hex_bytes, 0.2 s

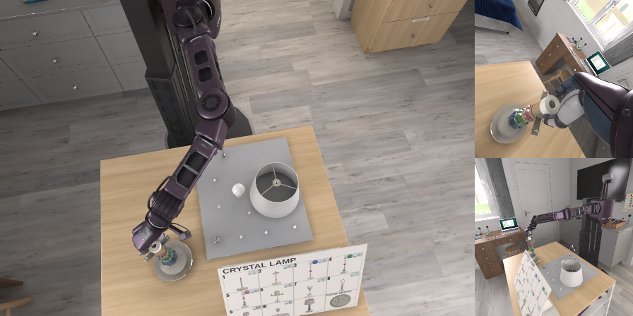R -259 967 186, 0 100 0, -82 0 -58, 21, tips 11 15 104, 13 62 105, 6 36 57, -8 33 51, -18 34 46. Base. Camera 1248, -3 91 42, 100 3 0

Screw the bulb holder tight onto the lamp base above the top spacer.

8047FB80480A813440BD5800800800800800800800800800800800800800800800800800800
